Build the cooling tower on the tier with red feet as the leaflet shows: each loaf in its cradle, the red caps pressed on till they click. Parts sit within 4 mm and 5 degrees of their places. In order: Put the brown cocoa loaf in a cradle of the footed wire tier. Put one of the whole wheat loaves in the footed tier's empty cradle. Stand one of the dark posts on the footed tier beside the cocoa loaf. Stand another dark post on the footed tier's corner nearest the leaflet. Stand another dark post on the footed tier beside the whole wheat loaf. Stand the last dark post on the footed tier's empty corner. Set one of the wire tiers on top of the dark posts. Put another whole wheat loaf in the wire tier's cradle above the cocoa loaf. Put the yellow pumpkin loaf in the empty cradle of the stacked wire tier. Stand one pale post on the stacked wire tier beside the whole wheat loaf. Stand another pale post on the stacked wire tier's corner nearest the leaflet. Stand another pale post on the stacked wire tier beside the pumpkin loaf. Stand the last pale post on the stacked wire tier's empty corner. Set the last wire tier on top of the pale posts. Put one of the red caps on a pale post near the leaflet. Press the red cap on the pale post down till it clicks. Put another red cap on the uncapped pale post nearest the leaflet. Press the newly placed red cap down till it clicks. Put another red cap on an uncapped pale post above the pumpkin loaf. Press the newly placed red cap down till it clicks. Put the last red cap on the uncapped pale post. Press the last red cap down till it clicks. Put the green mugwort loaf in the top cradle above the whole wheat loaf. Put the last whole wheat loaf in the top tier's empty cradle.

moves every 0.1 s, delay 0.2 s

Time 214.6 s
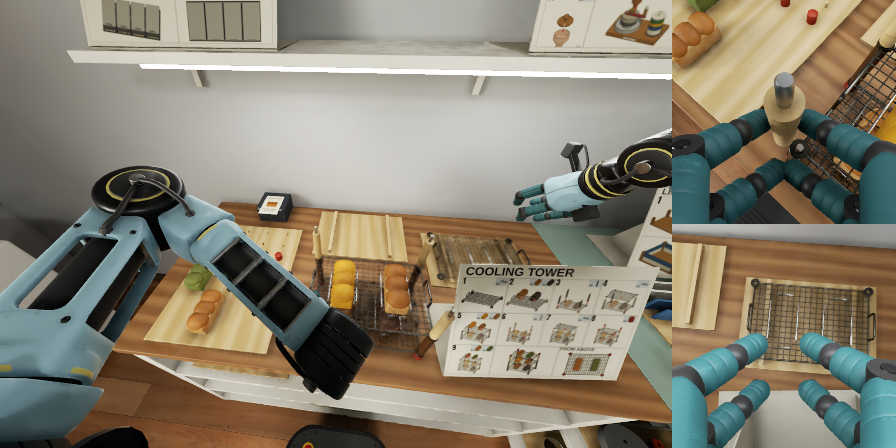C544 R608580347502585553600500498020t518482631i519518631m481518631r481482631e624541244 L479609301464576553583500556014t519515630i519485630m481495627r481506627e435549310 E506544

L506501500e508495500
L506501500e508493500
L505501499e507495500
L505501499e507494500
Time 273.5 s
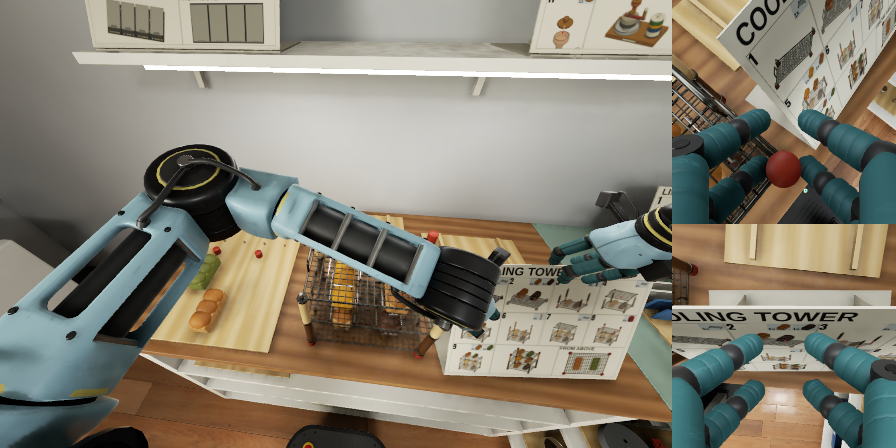C544 R611588313500597525600500499026t518479631i519521631m481521631r481478631e627553227 L557597300547582532556500417017t518517631i519483631m481483631r481517631e459540306 E506544

Lm500496499r500505499
Lm500495500r500505500
Lm500494502r500506501
L499498499
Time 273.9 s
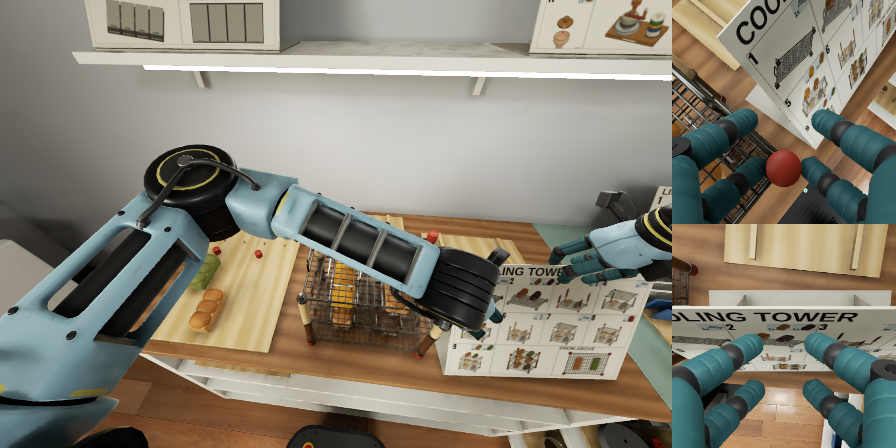C544 R611588313500597524600500499026t518479631i519521631m481521631r481478631e627553227 L557597300547582532556500417036t518526631i519474631m481479629r481521630e459540306 E506544

L499492499r500503501
L499483499
L495480504m500499500
L491483511
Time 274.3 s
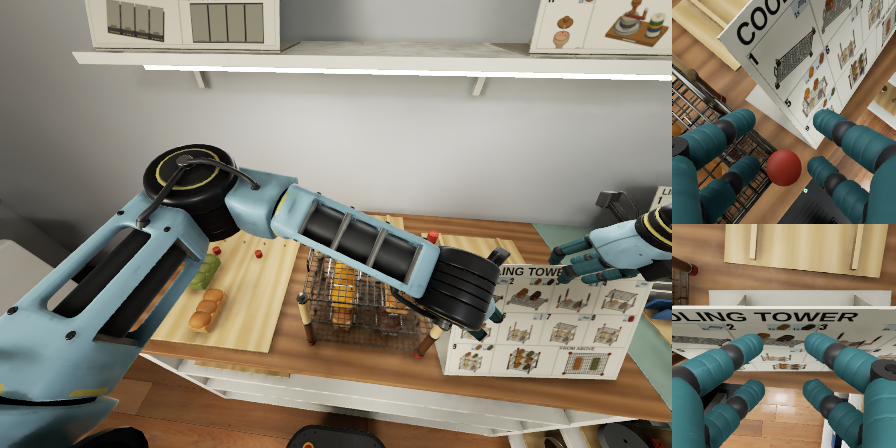C544 R611588313500597524600500499026t518479631i519521631m481521631r481478631e627553227 L557596300548582532556500417037t518526631i519474631m481475631r481525631e459539306 E506544

L489491514
L489497513
L492503509
L496506503
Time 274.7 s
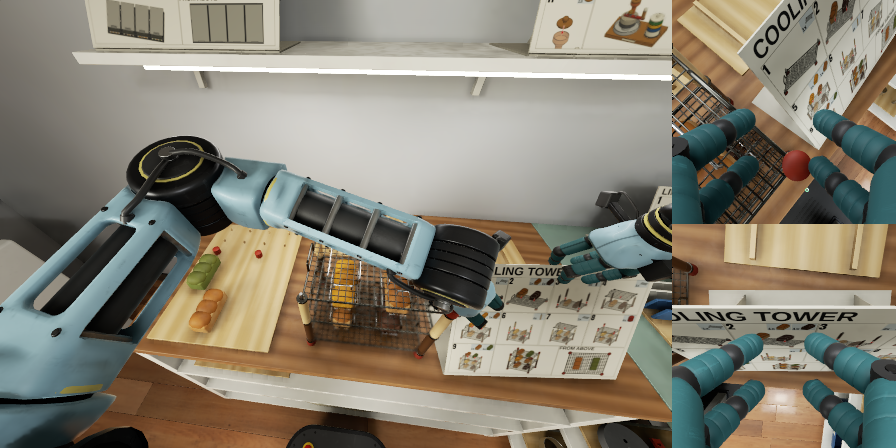C544 R611588313500597525600500499026t518479631i519521631m481521631r481478631e627553227 L555591304548582532556500417037t518527631i519474631m481474631r481526631e454538307 E506544

L498509501
L500512500
L499512501
L499511502
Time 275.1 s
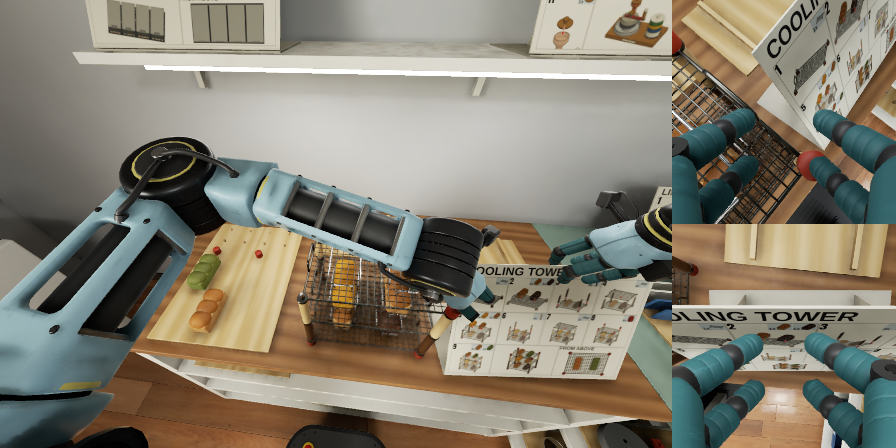C544 R611588313500597525600500499026t518479631i519521631m481521631r481478631e627553227 L554592306548582532556499417037t518527631i519474631m481474631r481526630e453539308 E506544

Lr500502502
Lr500502503
hold
L499509501r500502504
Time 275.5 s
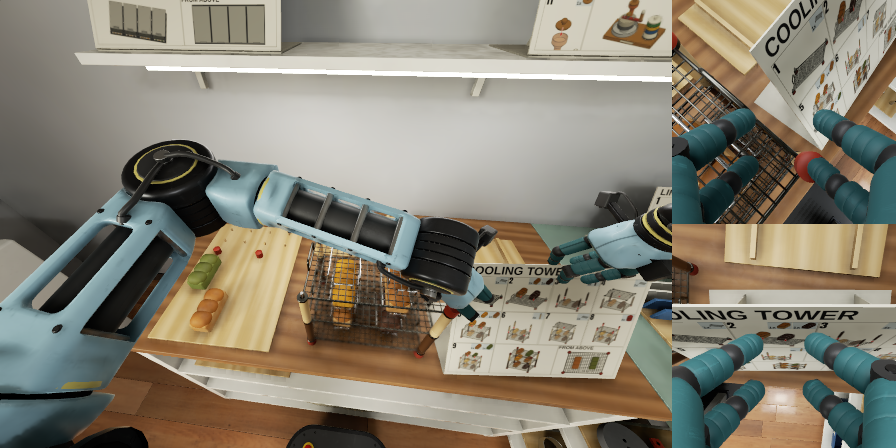C544 R611588313500597525600500499026t518479631i519521631m481521631r481478631e627553228 L554592306549582531556498417037t518527631i519474631m481474631r481525629e454539308 E506544

L498499502
L496486503r500502504
L484480511502498501500
L468478520502494500500r500500501
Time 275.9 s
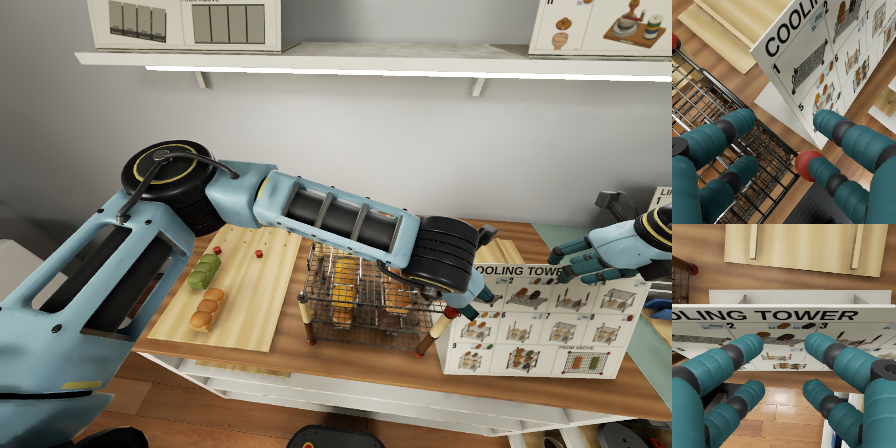C544 R611588313500597525600500499026t518479631i519521631m481521631r481478631e627553227 L554591306548582531556498417037t518527631i519474631m481474631r481527631e453538308 E506544

L452487527501491500500r500499498
L445496532501490500500
L442503535500490501500
L442506536500489501500
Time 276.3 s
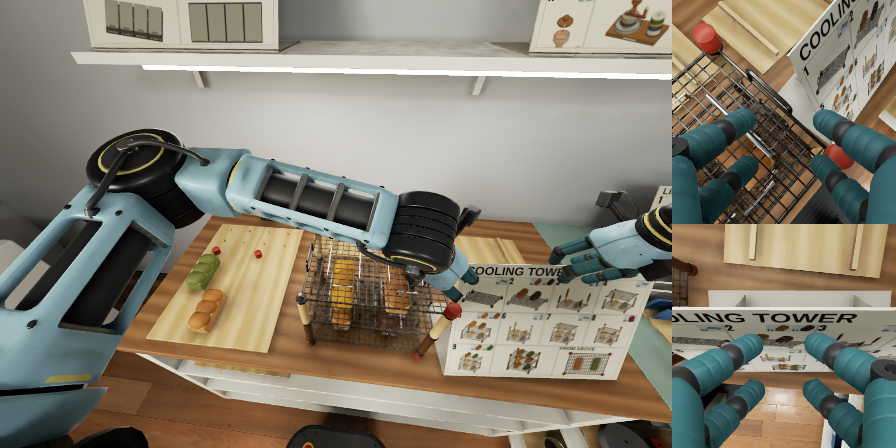C544 R611587313500597525600500499026t518479631i519521631m481521631r481478631e627553227 L542585313546582535561500421037t518527631i519474631m481474631r481527632e439536308 E506544

L443507536500489501500
L443507536500489501500e452503489
L442507536500489501500
L441506535500489501500
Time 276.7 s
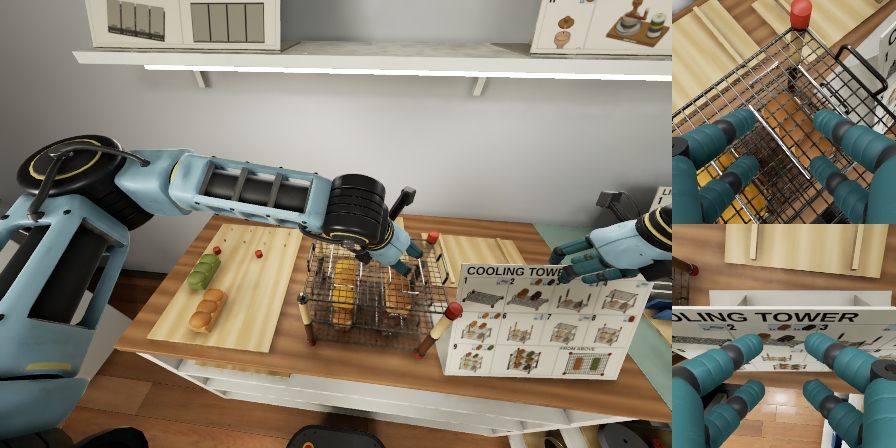C544 R611588313500597524600500499026t518479631i519521631m481521631r481478631e627553226 L523587326541582540570500429037t518527631i519474631m481474631r481527631e422538306 E506544

L440506534500489500500
L441506534500489500500
L441507534500489500500
L441507533500488501500
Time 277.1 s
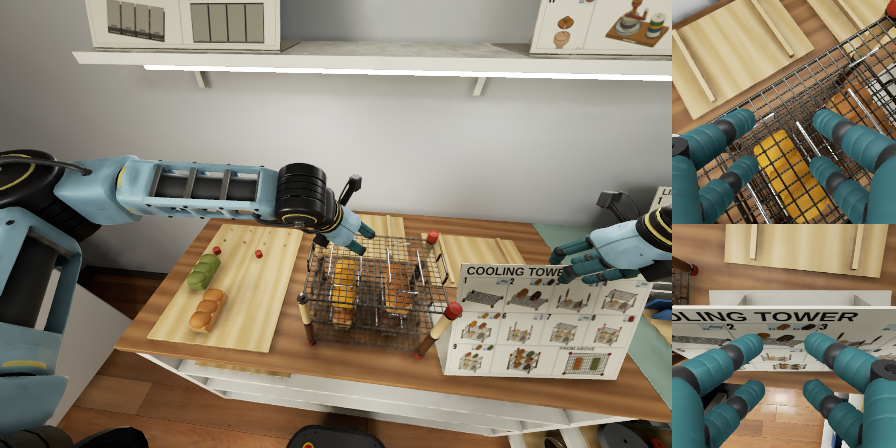C544 R611588313500597525600500499026t518479631i519521631m481521631r481478631e627553226 L503590339536582545579500439037t518527631i519474631m481474631r481527631e406541299 E506544

L440507531500488501500
L439507530501488501500e473506478
L439507529501489501500e474505477
L438506528501489500500
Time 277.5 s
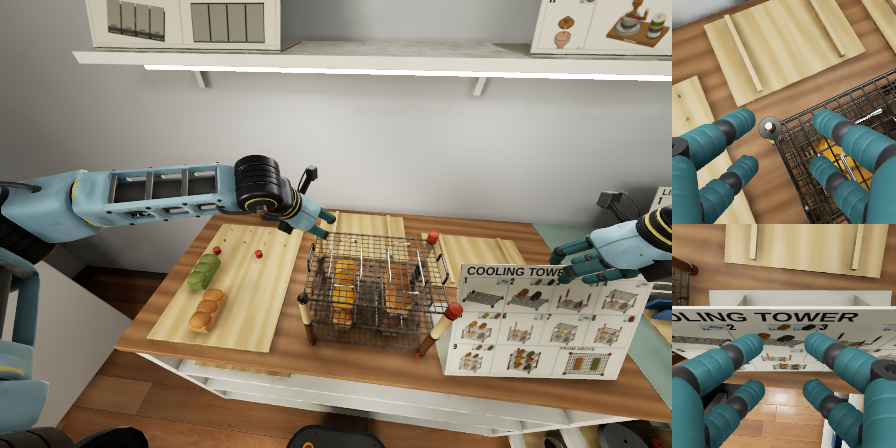C544 R611588312500597525600500499026t518479631i519521631m481521631r481478631e627553226 L483592350529582549587499450037t518527631i519474631m481474631r481527631e395544292 E506544

L438506528500488500500
L438507527500488500500
L438507525500488501500
L437507524500488501500
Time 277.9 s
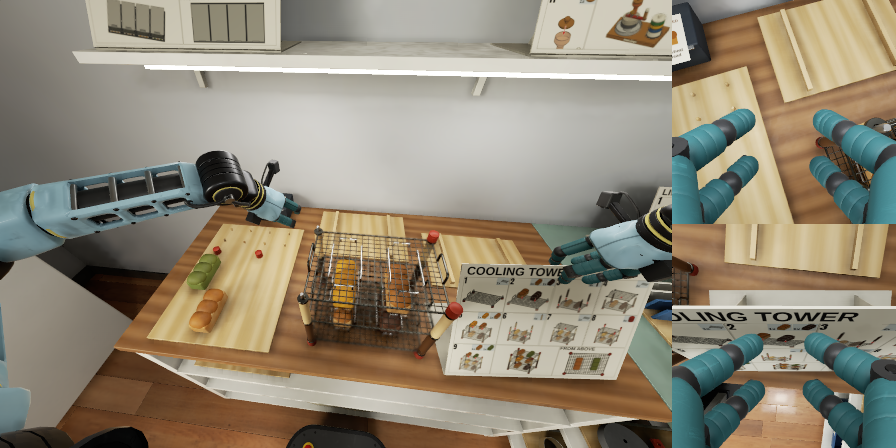C544 R611587313500597525600500499026t518479631i519521631m481521631r481478631e627553226 L462594361522582553593499462037t518527631i519474631m481474631r481527631e388547284 E506544

L437507523500488501500
L436506522500488500500
L436506521501488500500e493501489
L436506520501488501500
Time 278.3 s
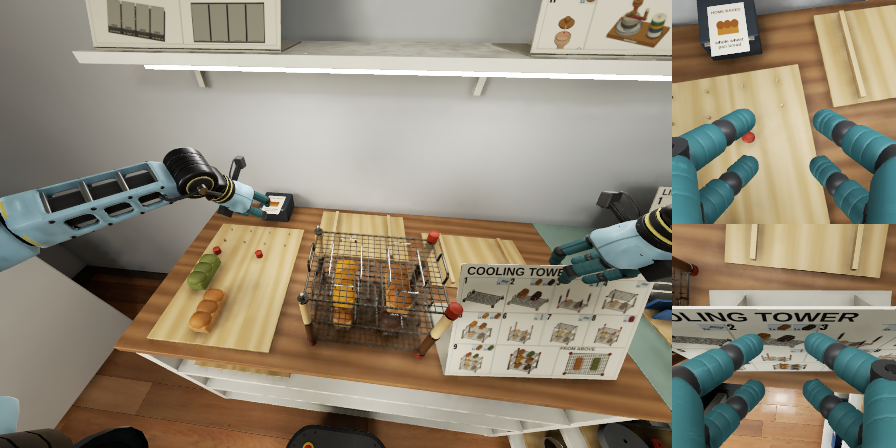C544 R611587313500597525600500499026t518479631i519521631m481521631r481478631e627553226 L440597370514582555597500475037t518527631i519474631m481474631r481527631e384549279 E506544

L436506520501488501500
L437507520500488501500
L438511520500487500500
L439516520500486500500
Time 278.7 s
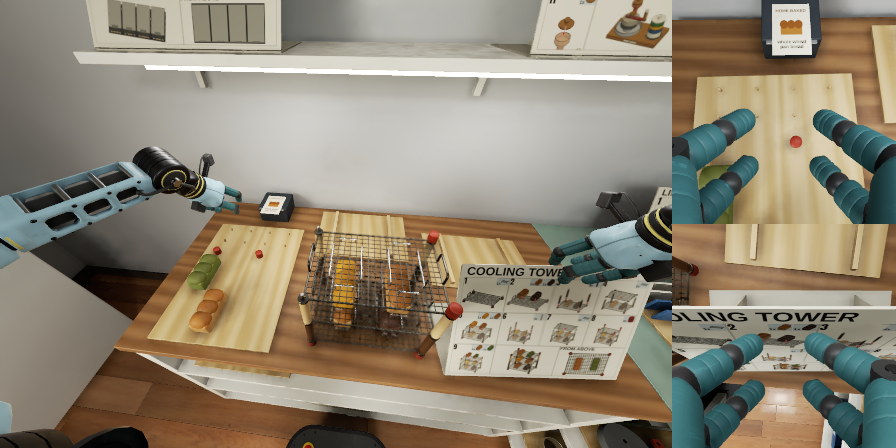C544 R611588313501597525600500499026t518479631i519521631m481521631r481478631e627553226 L417600378506582557599500489037t518527631i519474631m481474631r481527631e382550276 E506544

L445528517500488501500
L454540514501492501500
L468552509
L481560505
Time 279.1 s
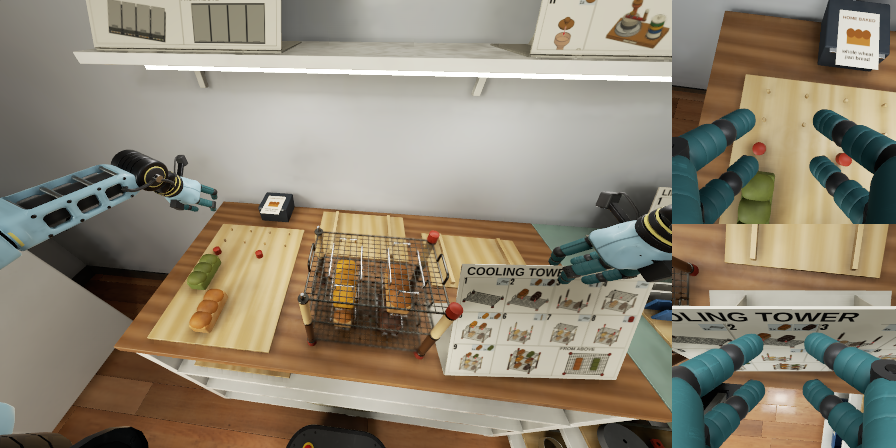C544 R611588313501597525600500499026t518479631i519521631m481521631r481478631e627553226 L397607385498583556600499504037t518527631i519474631m481474631r481527631e384553279 E506544

L492561502e511518513
L498558500e513516516
L501549499e512515512
L501538498
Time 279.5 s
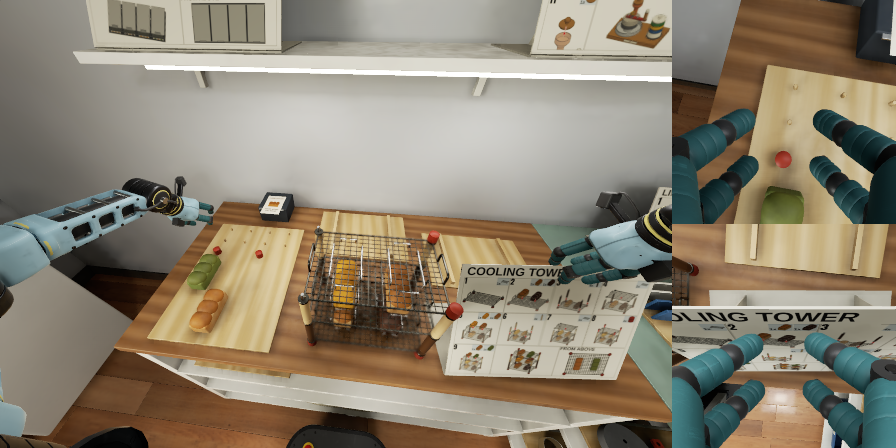C544 R611588312501597525600500499026t518479631i519521631m481521631r481478631e628553226 L389627387497582557600500506037t518527631i519474631m481474631r481527631e387558283 E506544

L502527498
L502517498
hold
L501503499
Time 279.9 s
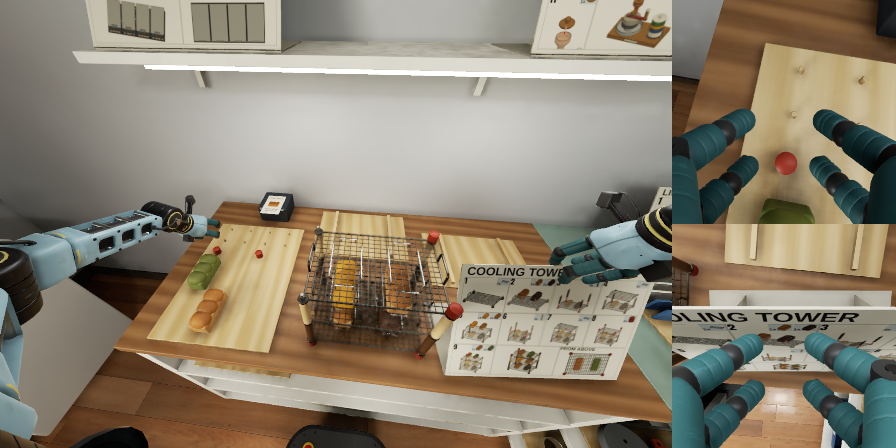C544 R611588312501597524600500499026t518479631i519521631m481521631r481478631e627553226 L389640387497582557600500506037t518527631i519474631m481474631r481527631e390563286 E506544

hold
hold
hold
hold
